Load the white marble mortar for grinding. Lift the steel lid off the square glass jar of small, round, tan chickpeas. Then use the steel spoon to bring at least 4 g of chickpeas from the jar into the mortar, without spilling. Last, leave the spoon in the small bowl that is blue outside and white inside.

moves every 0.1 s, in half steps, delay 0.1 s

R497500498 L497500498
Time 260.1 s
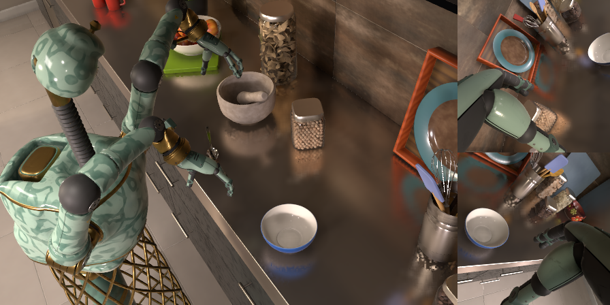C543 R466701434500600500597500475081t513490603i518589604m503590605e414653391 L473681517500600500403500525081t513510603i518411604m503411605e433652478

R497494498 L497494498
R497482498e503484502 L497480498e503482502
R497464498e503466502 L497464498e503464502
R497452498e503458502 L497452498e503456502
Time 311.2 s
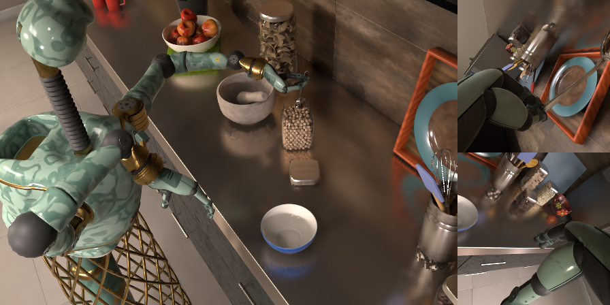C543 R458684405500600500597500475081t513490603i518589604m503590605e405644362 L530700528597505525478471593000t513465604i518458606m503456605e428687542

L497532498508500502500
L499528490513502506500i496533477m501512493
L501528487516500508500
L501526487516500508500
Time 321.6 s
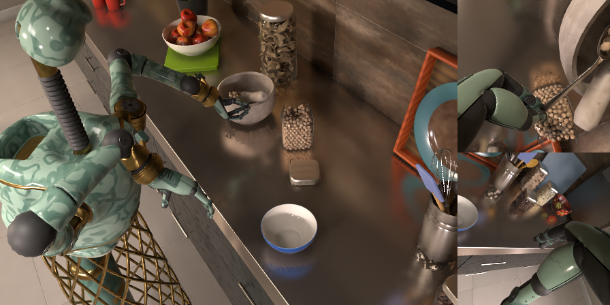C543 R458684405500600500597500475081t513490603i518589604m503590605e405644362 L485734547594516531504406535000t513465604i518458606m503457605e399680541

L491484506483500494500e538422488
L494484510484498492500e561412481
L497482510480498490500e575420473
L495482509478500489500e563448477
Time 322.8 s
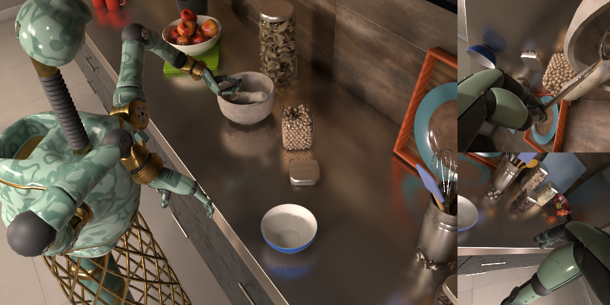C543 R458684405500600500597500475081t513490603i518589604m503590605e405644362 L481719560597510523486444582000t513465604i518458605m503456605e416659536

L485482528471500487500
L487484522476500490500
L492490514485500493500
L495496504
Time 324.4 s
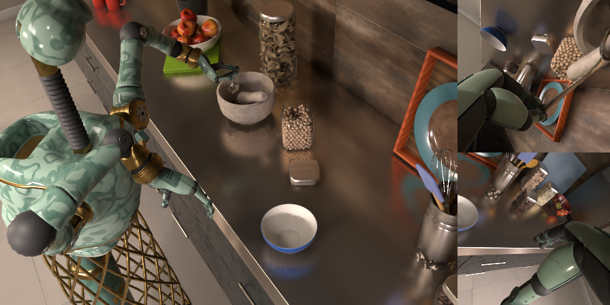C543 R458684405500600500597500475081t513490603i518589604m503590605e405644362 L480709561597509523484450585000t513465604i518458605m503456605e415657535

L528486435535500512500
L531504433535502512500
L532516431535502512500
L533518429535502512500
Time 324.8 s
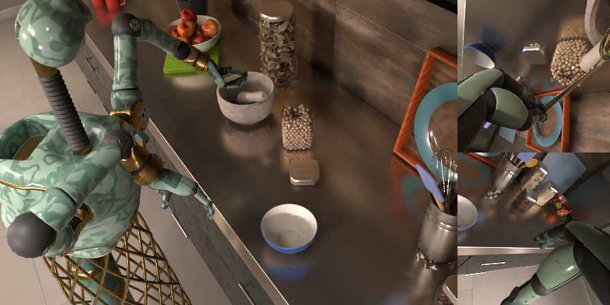C543 R458684404500600500597500475081t513490603i518589604m503590605e405644362 L487707547596512526490428569000t513465604i518458605m503456605e415645525

L533518434535500512500
L524518445528500512500e455564555
L514518450521502512500e452600579
L514512457518502509500e488596563
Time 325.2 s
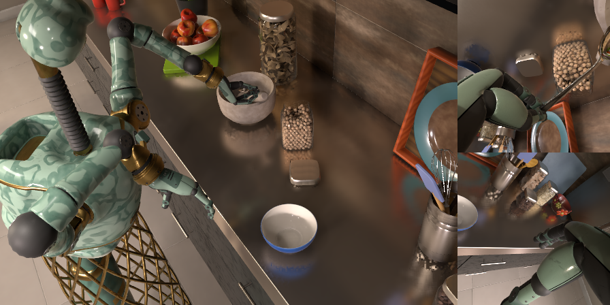C543 R458684404500600500597500475081t513490603i518589604m503590605e405644362 L494711534595514529497414551000t513465604i518458605m503456605e409650530

L520512451523502509500e531574542
L531514433529502510500e574574533
L538518411532502510500e606602526
L538518399527502509500e628628505
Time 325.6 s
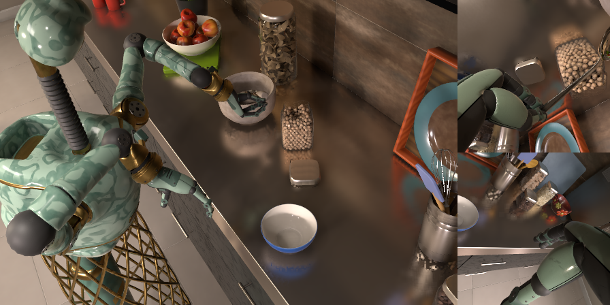C543 R458684405500600500597500475081t513490603i518589604m503590605e405644362 L500714521594515529505406534000t513465604i518458605m503456605e414668540

L532514393519502507500e633628473
L524510386510504503500e621596447
L519504380502508501500e608554430
L515500378497510498500e592532425
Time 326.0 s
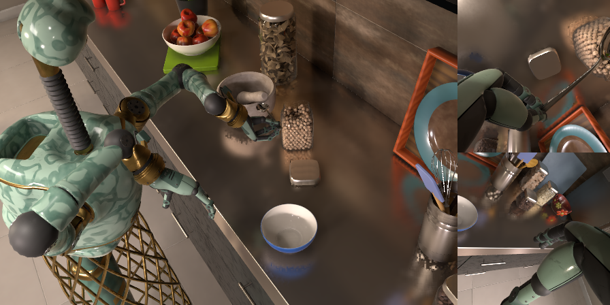C543 R459684405500600500597500475081t513490603i518589604m503590605e405644362 L508717497595516529509403523000t513465604i518458605m503456605e442693536

L514500380493510496500e578528417
L515504383492510498500e565528411
L512508383491510499500
L508512383489510498500t508461472i496535473m501511494
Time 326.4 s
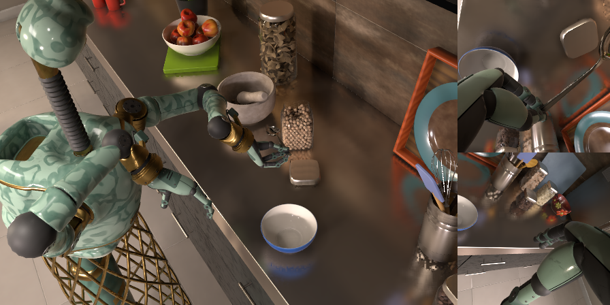C543 R458684404500600500597500475081t513490603i518589604m503590605e405644362 L512717471596515522509404527000t513465604i518458605m503456605e459700518

L502516384488512497500
L497520389488514497500
L491524392487516499500m497510495
L487528394487516499500
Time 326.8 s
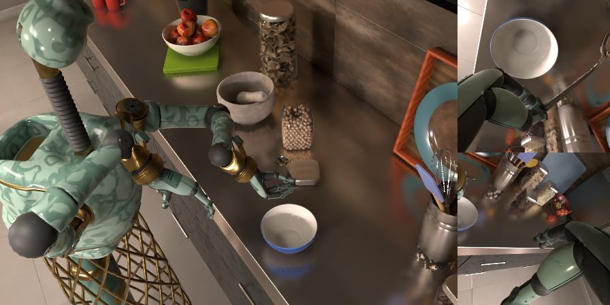C543 R458684404500600500597500475081t513490603i518589604m503590605e405644362 L513721446598515512510406534000t514466604i518458605m507456605e467703499

L489530395487514499500
L489530395486514501500m500511493e493522426
L488530399486516501500
L490524419488514500500
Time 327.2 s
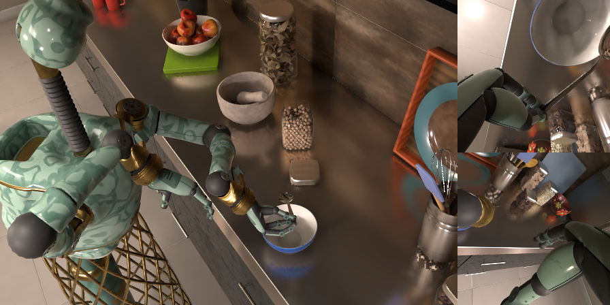C543 R458684404500600500597500475081t513490603i518589604m503590605e405644362 L511727422599515501513410542000t513465604i518458605m502457605e467707483

L493518446491508499500
L494510475
hold
L499502506500502500500
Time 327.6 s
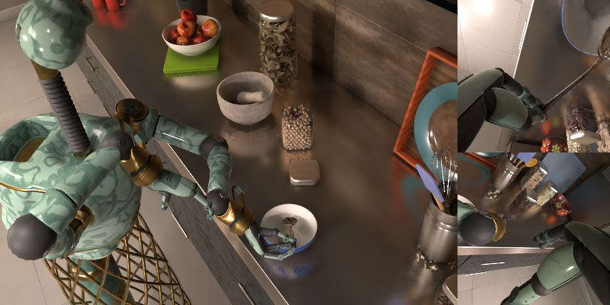C543 R458684404500600500597500475081t513490603i518589604m503590605e405644362 L510730411599514496514412546000t513466604i518458605m501457604e465709475

hold
L498500503
hold
hold
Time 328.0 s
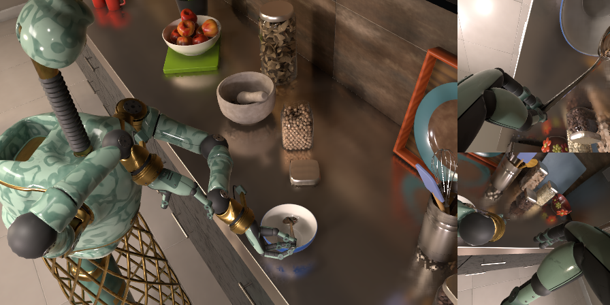C543 R458684404500600500597500475081t513490603i518589604m503590605e405644362 L510730412599514495515412545000t513466604i518458605m501457604e465709475

L498500503
L497500505
hold
hold
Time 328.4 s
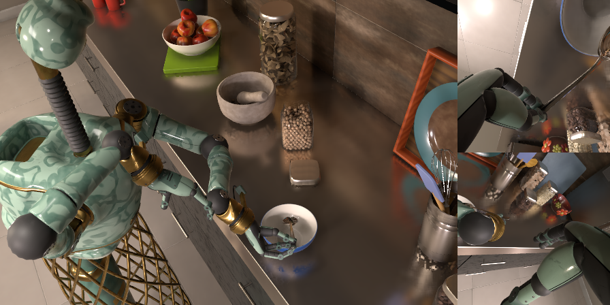C543 R458684404500600500597500475081t513490603i518589604m503590605e405644362 L510730412599514495515412545000t513466604i518458605m501457604e465709475

hold
L499512506
L498526511
L498540515
L497550517499500502500
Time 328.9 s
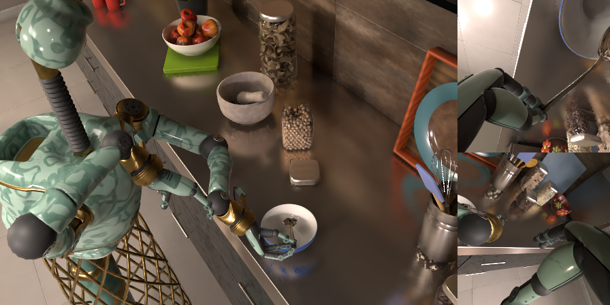C543 R458684404500600500597500475081t513490603i518589604m503590605e405644362 L510733413599514495515412545000t513466604i518458605m501457604e465710476

L497556517t507460472i496536473m503512494
L499554518
L498548515
L498540511
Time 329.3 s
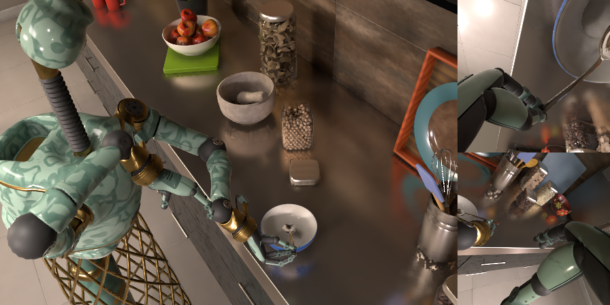C543 R458684404500600500597500475081t513490603i518589604m503590605e405644362 L511744416599515495515412546000t513465604i518458606m503456605e463716480

L497526505i496536472m501511493
L498514503
hold
Lm503512492
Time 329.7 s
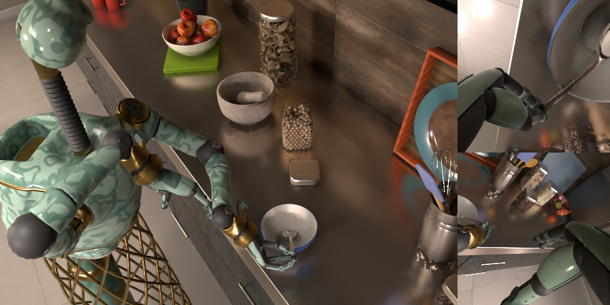C543 R458684404500600500597500475081t513490603i518589604m503590605e405644362 L511751417599515495515412546000t513466604i518458605m501457605e461718480

hold
hold
Lt503477489i498520489m500506497
Lt499500500i499500500m498501500
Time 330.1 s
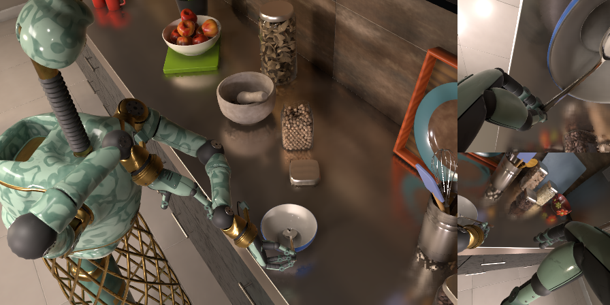C543 R458684404500600500597500475081t513490603i518589604m503590605e405644362 L511751417599515495515412546000t513466604i518458605m505457605e461718480

Lt500501500i500499500m498499500
Lt500502500i500498500m498498500
Lt500503499i500496500m499496499
Lt500506499i500489500m499492500
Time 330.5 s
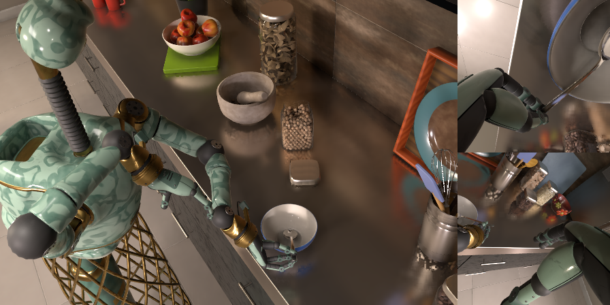C543 R458684404500600500597500475081t513490603i518589604m503590605e405644362 L511751417599515495515412546000t513469605i517457606m502455605e461718480

Lt500513499i500481499m500487500
Lt500510500i500485498m501489500
Li500492499
Lt500501500m501498500
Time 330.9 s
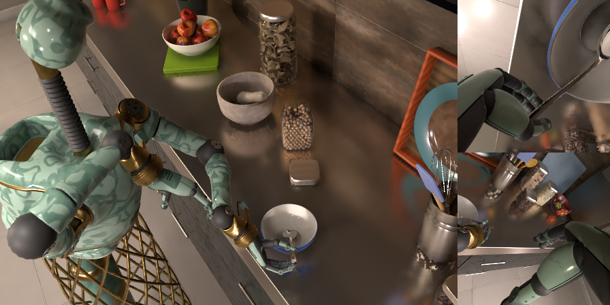C543 R458684404500600500597500475081t513490603i518589604m503590605e405644362 L511751417599515495515412546024t512479604i517442605m502444605e461718480

Lt500500501i500501501
hold
hold
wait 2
L485498502
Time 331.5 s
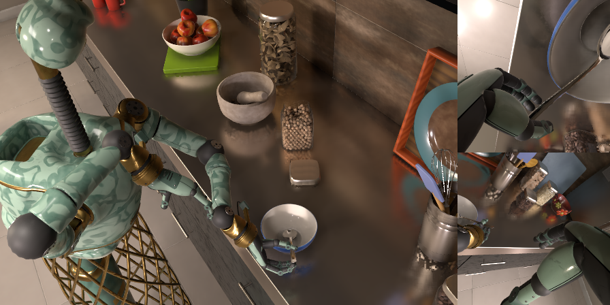C543 R458684404500600500597500475081t513490603i518589604m503590605e405644362 L511751417599515495515412546027t512480605i517441606m503442605e461718480

L472496504
L457488505
L449478504
L446458505
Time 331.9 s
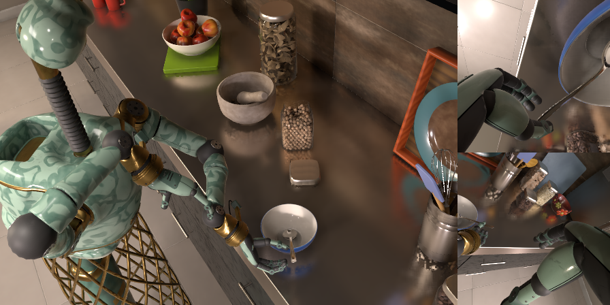C543 R458684404500600500597500475081t513490603i518589604m503590605e405644362 L504749417599515495515412546026t512480605i517441606m503442605e461719481

L450440505
L460442504e505490491
L470456503500500500500e503494490
L485476502
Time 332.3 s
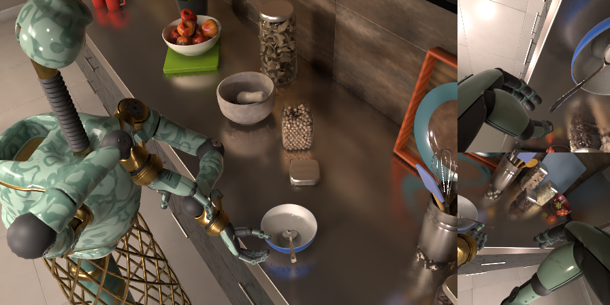C543 R458684404500600500597500475081t513490603i518589604m503590605e405644362 L494738418599515495516412546026t512480605i517441606m503442605e462718481

L495490501
hold
hold
hold
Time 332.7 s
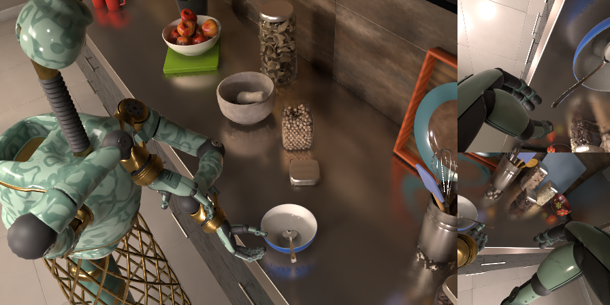C543 R458684404500600500597500475081t513490603i518589604m503590605e405644362 L493736418599515495516412546026t512480605i517441606m503442605e462717480

hold
hold
hold
hold
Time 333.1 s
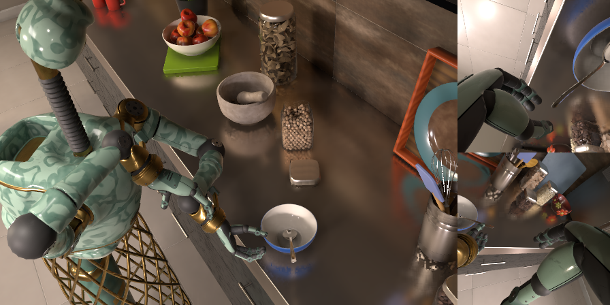C543 R458684404500600500597500475081t513490603i518589604m503590605e405644362 L493736418599515495516412546026t512480605i517441606m503442605e462717480

hold
hold
hold
hold
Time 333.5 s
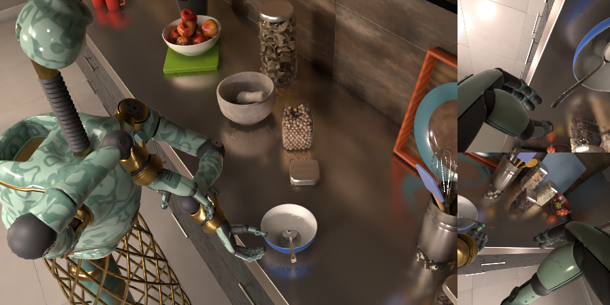C543 R458684404500600500597500475081t513490603i518589604m503590605e405644362 L493736418599515495516412546026t512480605i517441606m503442605e462717480

done
